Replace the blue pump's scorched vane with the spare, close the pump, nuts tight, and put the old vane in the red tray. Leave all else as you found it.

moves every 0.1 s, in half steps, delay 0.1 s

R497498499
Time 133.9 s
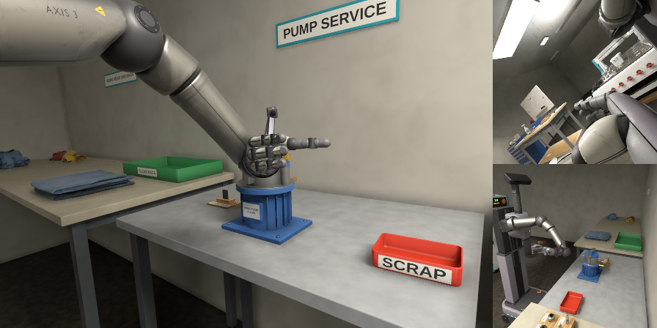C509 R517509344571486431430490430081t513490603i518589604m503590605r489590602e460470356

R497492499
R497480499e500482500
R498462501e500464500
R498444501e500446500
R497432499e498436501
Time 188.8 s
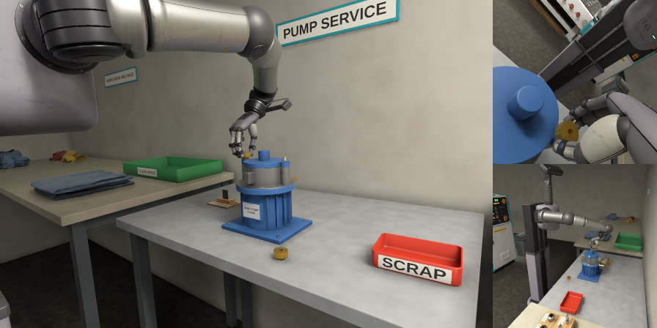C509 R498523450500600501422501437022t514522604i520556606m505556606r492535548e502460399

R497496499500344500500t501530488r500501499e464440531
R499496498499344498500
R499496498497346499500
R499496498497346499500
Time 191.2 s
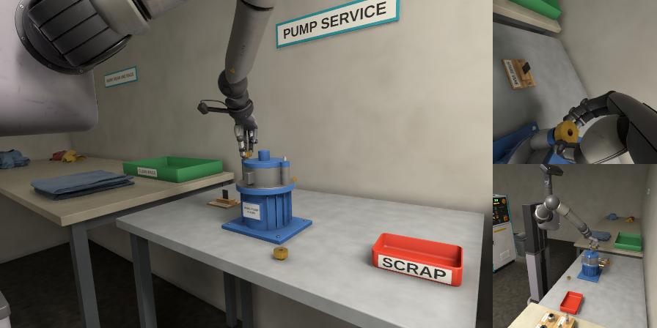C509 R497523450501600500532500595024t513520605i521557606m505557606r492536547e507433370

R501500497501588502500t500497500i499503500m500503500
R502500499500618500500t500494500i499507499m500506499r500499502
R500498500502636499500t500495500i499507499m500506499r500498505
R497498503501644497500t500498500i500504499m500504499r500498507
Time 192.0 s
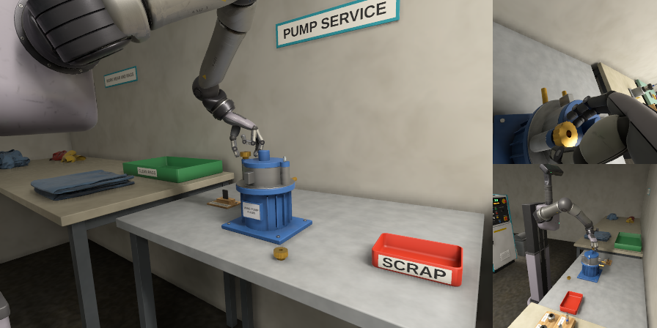C509 R498523450500600501600500491037t513515605i520564605m505564606r492534554e500437392

R496498499500644500500r500500501
R496498499500644500500
R496498499500644500500
R496498499500644500500
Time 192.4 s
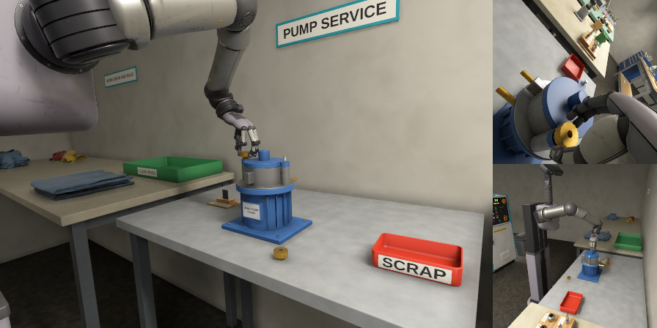C509 R498523450500600501568500427037t513515605i520564605m505564606r492534555e496445402

R496498499500644500500
R496498499500644500500
R497498499500644500500
R497498499500644500500
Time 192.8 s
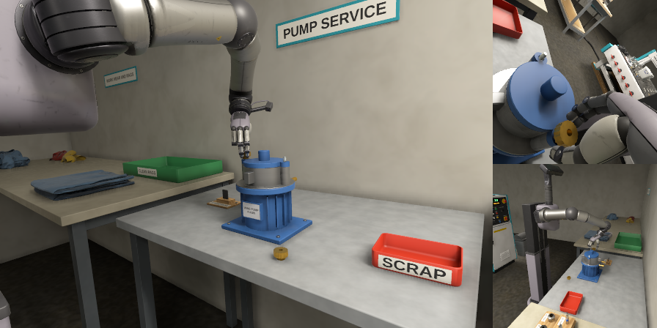C509 R497523450500600501492501400037t513515605i520564605m505564606r492534556e496453405

R499498498500644500500
R499498498498644501500
R497498499498644501500
R497498499498644501500e555492398
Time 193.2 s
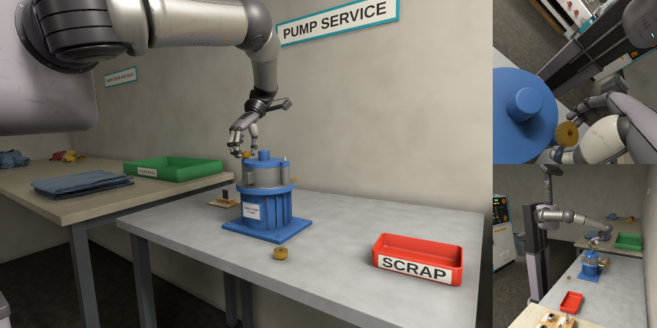C509 R498523449500600501415501447037t513515605i520564605m505564606r492534556e502456398

R496496499500644500500
R497498499500646500500e544484378
R496496499500646500500
R496498499501642502500
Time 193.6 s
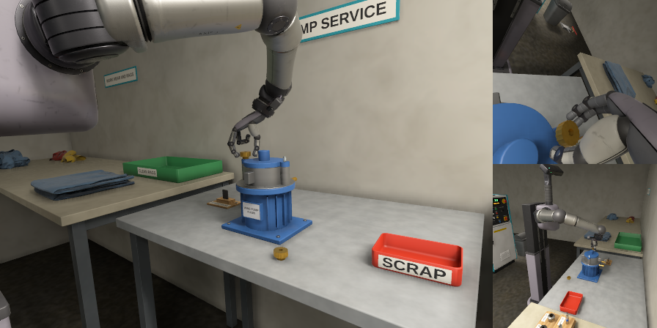C509 R498523449501600500404501528037t513515605i520564605m505564605r492534556e511454380

R496496501503626501500
R496496501503604501500
R496496501503568501500
hold
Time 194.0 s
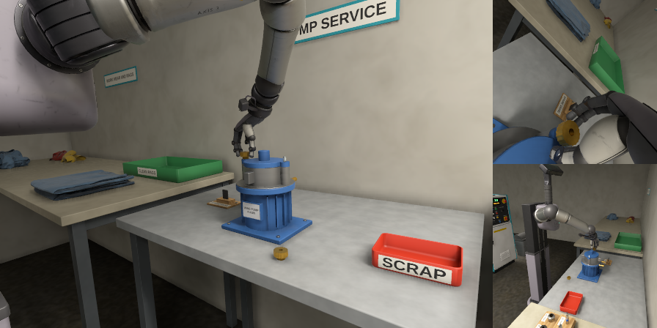C509 R498523449501600500444501583037t513515605i520564605m505564606r492534556e512446367

hold
hold
hold
hold
Rt500505500i500495500m500494500
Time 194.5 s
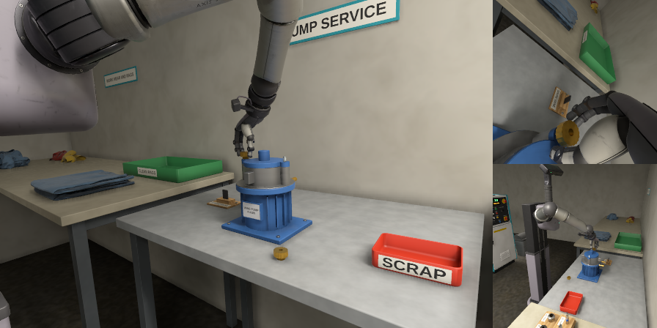C509 R498523449500600500452500588037t513515605i520564605m505564606r492534556e511443366

R498500501500498500500
Rt500505500i500495500m500494500
R498500501500496500500t500505500i500495500m500499500
R498498501t500505500i500495500
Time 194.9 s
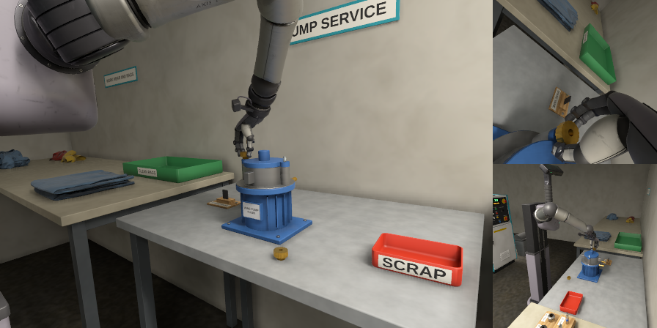C509 R498523450500600500451500587027t513519605i520559605m505559606r492534556e512443366

R498498501500496500500t500503499i500499500m500497499
R498498501500494500500t500512496i499495498m500492497r500500498
R498498501500488500500t501517495i499492498m499489497
R498498501500466500500i499492498m499490497r500500497
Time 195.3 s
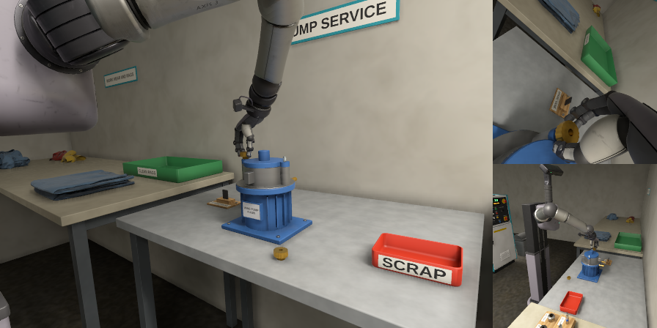C509 R498523449500600500449500586025t513521604i520558605m505558605r492534555e512444366

R498498501500438500500i499492498
R498498501500402500500r500500498
R498498501500372500500t499516496r500500498
R496498501500354500500t499517495i499491498r500500498
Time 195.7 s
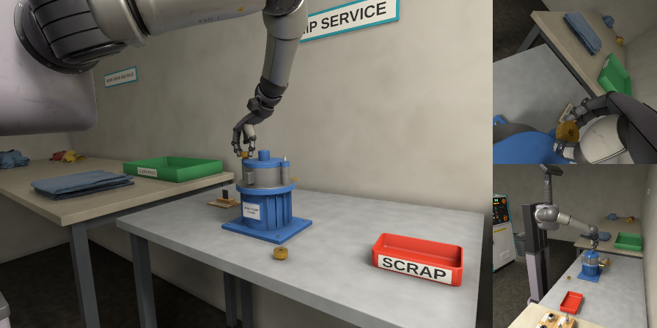C509 R498523449501600500420501560023t514522604i520557605m504557605r492534552e513450368

R496498501501346502500t499519494i498490497m500489496r500500498
R496496501501344502500t499521493i498489497m500488496r500500498
R496496501501344502500t499522492m500487495r500500498
R496496501500344500500r500501498
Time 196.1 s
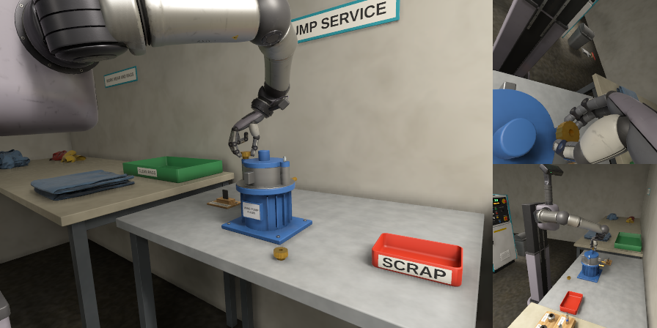C509 R498523449501600500401501489023t514522604i520557605m504557605r492534550e509457386

R496496499497344499500m501488495
R494496500497344499500
R494496500497344499500e454466551
R496496499499344498500t499523492r500501499
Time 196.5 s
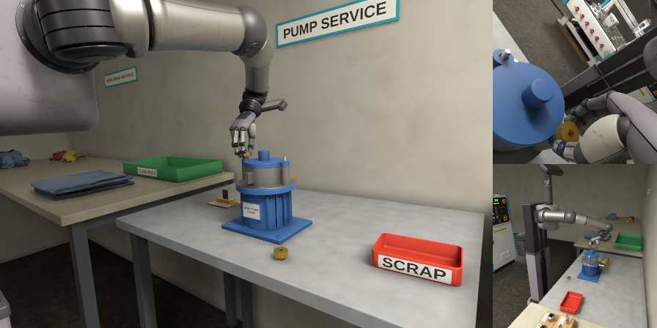C509 R498523450500600501455501411023t514521604i520556605m505556605r492535548e500458401

R497496499499344498500
R497496499499344498500
R497496499499342498500e499436479
R497496497499342498500
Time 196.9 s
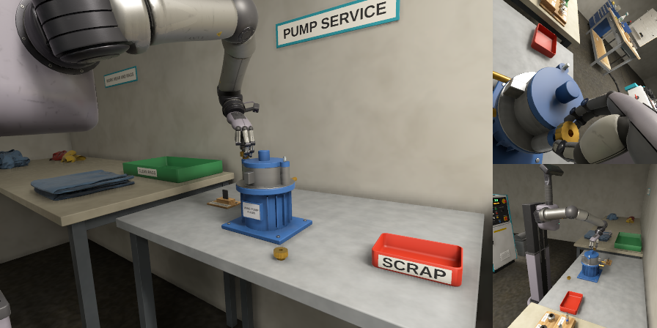C509 R498523450499600501541501409023t514521604i520556605m506556605r492536547e496450404

R499496496499342498500
R499498496499342498500
R499498496500342500500
R499498496500342500500
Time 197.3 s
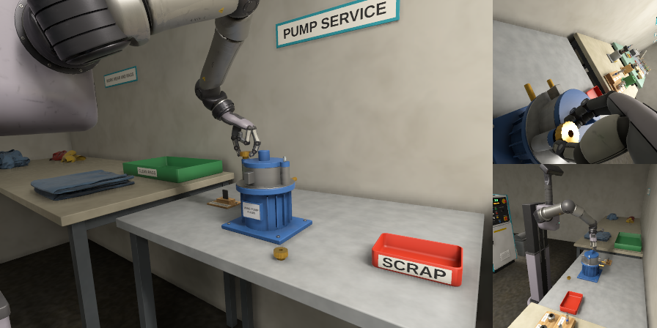C509 R498523450500600500597500475023t514521604i520556605m506556605r492536547e498441397

R499498496500344500500e545476393
R499498496500344500500
R499498496500346500500
R499498496500364500500t499524492m499490496
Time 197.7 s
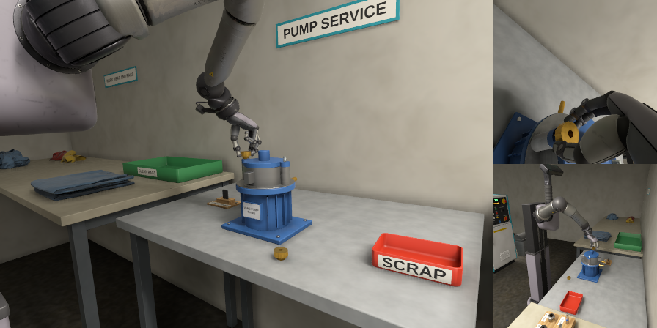C509 R497523450500600500587501550023t514521604i520556605m506556605r492536547e505436382

R501498496502388499500
R501498496502428499500
hold
R501498497
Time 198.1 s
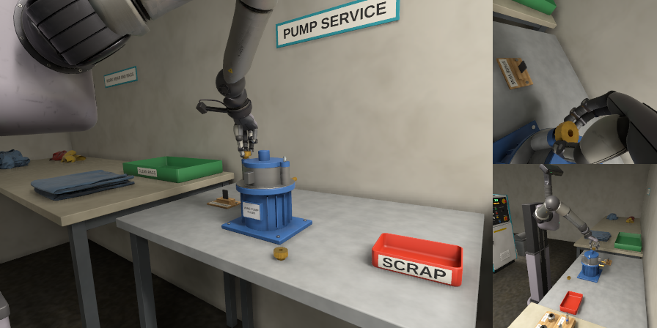C509 R497522450501600500534500594023t514521604i520556605m505556605r492536547e507434370

hold
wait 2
R501498497501502502500t499512497i499495499m500494498
R501498497500508500500t500501500i500499500m500499500e504506494
R501498497500526500500t500499500i500501500m500501500
